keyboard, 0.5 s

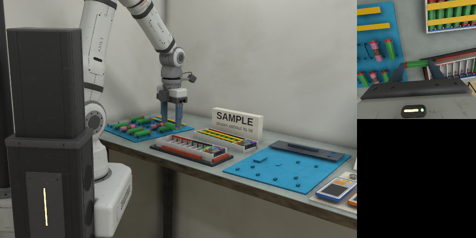R -20 370 1426, 0 100 0, 66 0 -75, 64. Camera 1257, 0 25 97, 100 -1 0

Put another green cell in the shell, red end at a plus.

> d47 r5 s88 q53 x24
